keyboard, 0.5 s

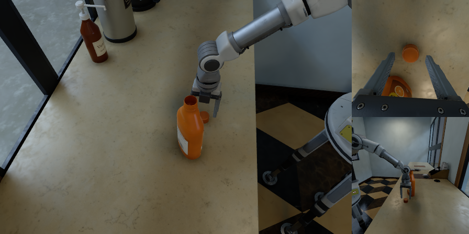R 75 673 482, 0 100 0, 97 0 -25, 63. Camera 718, -3 82 57, 100 3 0

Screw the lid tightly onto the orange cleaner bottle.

> f26 s1 x5
